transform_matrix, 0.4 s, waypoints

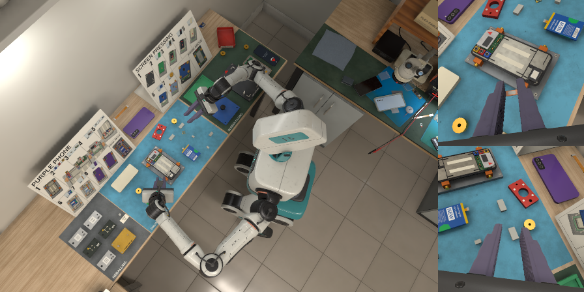R 500 -85 887, 44 43 -79, 70 -72 0, 29. L 515 239 853, 21 -58 -79, -94 -33 0, 19. Base. Camera 274 526 2499, 3 -31 -95, -94 -32 8
right matrix: 0.566 0.698 0.439 0.500 0.548 -0.716 0.431 -0.085 0.616 -0.003 -0.788 0.887; gripper: 0.029
left matrix: 0.260 -0.943 0.210 0.515 -0.742 -0.334 -0.582 0.239 0.618 -0.004 -0.786 0.853; gripper: 0.019
base: 0.000 0.000 0.000

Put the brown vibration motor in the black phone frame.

right matrix: 0.566 0.697 0.440 0.500 0.548 -0.717 0.430 -0.084 0.615 -0.002 -0.788 0.887
left matrix: 0.593 -0.653 0.471 0.506 -0.510 -0.758 -0.407 0.209 0.623 0.001 -0.782 0.853; gripper: 0.010
